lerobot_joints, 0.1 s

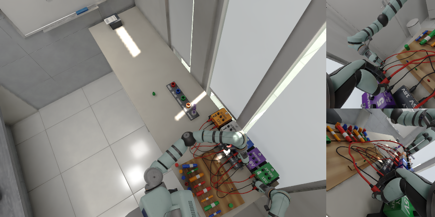R joints 85 44 -43 67 134 -102 -22, 619 -118 98, -2 0 -100, -3 100 0, 8, tips 13 27 105, 18 48 105, 4 49 105. L joints 98 40 -47 66 135 -103 -8, 612 50 195, 0 1 -100, -4 100 1, 9, tips 13 -27 104, 18 -48 105, 4 -49 105. Torso joints 141. Base. Camera 178 14 1509, 15 40 -90, 86 -50 -8
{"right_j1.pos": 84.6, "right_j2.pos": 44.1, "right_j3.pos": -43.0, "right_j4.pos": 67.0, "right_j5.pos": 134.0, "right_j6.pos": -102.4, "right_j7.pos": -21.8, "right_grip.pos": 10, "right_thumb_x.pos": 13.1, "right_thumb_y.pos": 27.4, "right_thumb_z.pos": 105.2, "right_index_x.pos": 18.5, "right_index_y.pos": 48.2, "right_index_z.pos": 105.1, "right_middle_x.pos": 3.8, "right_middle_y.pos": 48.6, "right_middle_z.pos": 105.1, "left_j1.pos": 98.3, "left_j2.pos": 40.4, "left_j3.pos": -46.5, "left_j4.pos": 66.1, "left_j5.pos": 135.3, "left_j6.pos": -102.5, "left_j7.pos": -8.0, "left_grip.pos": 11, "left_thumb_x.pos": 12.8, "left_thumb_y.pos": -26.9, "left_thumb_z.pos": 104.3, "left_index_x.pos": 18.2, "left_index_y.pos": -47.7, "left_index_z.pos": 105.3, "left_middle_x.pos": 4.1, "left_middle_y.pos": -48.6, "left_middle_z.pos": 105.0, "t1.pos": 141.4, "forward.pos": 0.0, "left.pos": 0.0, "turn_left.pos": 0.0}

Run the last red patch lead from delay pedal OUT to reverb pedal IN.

{"right_j1.pos": 85.3, "right_j2.pos": 43.2, "right_j3.pos": -43.0, "right_j4.pos": 64.7, "right_j5.pos": 133.9, "right_j6.pos": -102.9, "right_j7.pos": -22.8, "right_grip.pos": 0, "right_thumb_x.pos": 14.4, "right_thumb_y.pos": 46.6, "right_thumb_z.pos": 98.2, "right_index_x.pos": 16.9, "right_index_y.pos": 35.8, "right_index_z.pos": 100.1, "right_middle_x.pos": 4.1, "right_middle_y.pos": 42.4, "right_middle_z.pos": 102.5, "left_j1.pos": 98.3, "left_j2.pos": 40.4, "left_j3.pos": -46.5, "left_j4.pos": 66.1, "left_j5.pos": 135.3, "left_j6.pos": -102.5, "left_j7.pos": -8.0, "left_grip.pos": 0, "left_thumb_x.pos": 15.2, "left_thumb_y.pos": -45.0, "left_thumb_z.pos": 98.1, "left_index_x.pos": 17.0, "left_index_y.pos": -36.1, "left_index_z.pos": 100.5, "left_middle_x.pos": 3.5, "left_middle_y.pos": -42.9, "left_middle_z.pos": 102.2, "t1.pos": 141.4, "forward.pos": 0.0, "left.pos": -0.2, "turn_left.pos": 0.0}
